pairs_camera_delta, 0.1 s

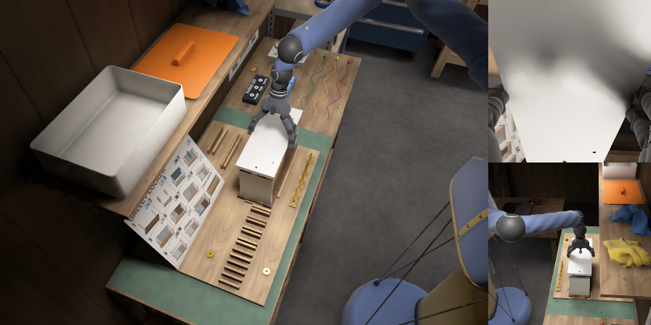R 105 -103 1443, -9 78 62, 93 29 -23, 144, tips 0 -84 178, 15 83 178, -15 83 179. Base. Camera 1332, -1 -61 -79

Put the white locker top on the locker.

position x=+1 y=-3 z=+2 rotation rx=+0.2 ry=+0.1 rz=+0.0 grip=-15 thumb thumb_x=+0 thumb_y=+31 thumb_z=+5 index index_x=+0 index_y=-26 index_z=+4 middle middle_x=+0 middle_y=-25 middle_z=+5
